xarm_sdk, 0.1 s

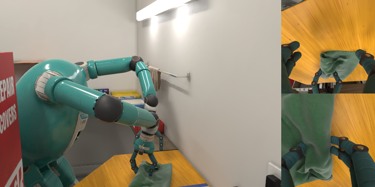R 422 -190 730, -21 3 -98, -97 15 21, 44, tips 0 -51 145, 12 10 147, -12 9 147. L 464 -7 763, -7 -37 -93, 99 -15 -1, 110, tips 0 64 145, 12 -63 147, -12 -63 147. Base. Camera 450 -1302 1276, -2 98 -18, 100 2 0
right.set_servo_cartesian([422.3, -190.2, 729.8, 167.8, -0.1, -99.1])
right.set_gripper_position(295)
right.move_thumb(0.0, -51.0, 145.1)
right.move_index(11.5, 10.3, 147.3)
right.move_middle(-11.5, 9.5, 147.3)
left.set_servo_cartesian([464.4, -7.1, 763.2, -179.3, 21.8, 81.7])
left.set_gripper_position(740)
left.move_thumb(0.0, 64.2, 145.3)
left.move_index(11.5, -62.9, 146.7)
left.move_middle(-11.5, -62.5, 147.0)
base.move(0.0, 0.0, 0.0)

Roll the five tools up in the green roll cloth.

right.set_servo_cartesian([422.3, -190.1, 735.1, 162.2, -0.1, -99.0])
right.set_gripper_position(194)
right.move_thumb(0.0, -38.0, 145.1)
right.move_index(11.5, 0.8, 143.5)
right.move_middle(-11.5, 0.3, 143.3)
left.set_gripper_position(745)
left.move_thumb(0.0, 64.6, 145.7)
left.move_index(11.5, -63.3, 146.6)
left.move_middle(-11.5, -62.9, 146.9)
base.move(-0.1, 0.1, 0.0)
